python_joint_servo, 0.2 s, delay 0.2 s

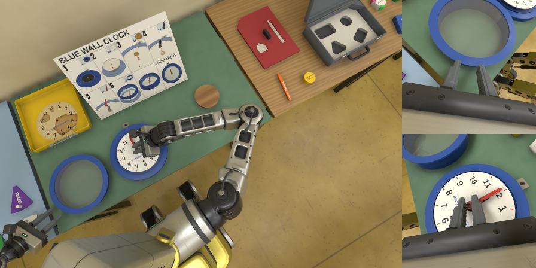R joints 63 56 -73 127 -105 49 -1, 393 -63 59, 26 66 -71, 93 -36 0, 12. L joints 64 101 -78 120 -52 48 -64, 354 311 71, 32 -63 -71, -89 -45 0, 32. Torso joints 316. Base. Camera 114 -180 961, 19 -14 -97, -58 -81 0
right.servo_j([1.093, 0.985, -1.274, 2.220, -1.834, 0.854, -0.015])
right.gripper.move(0.012)
left.servo_j([1.121, 1.761, -1.365, 2.092, -0.901, 0.834, -1.115])
left.gripper.move(0.032)
torso.move(0.316)
base.move(0.000, 0.000, 0.000)

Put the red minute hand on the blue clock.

right.servo_j([1.098, 0.983, -1.273, 2.219, -1.829, 0.859, -0.014])
right.gripper.move(0.052)
left.servo_j([1.121, 1.759, -1.365, 2.091, -0.902, 0.834, -1.115])
left.gripper.move(0.072)
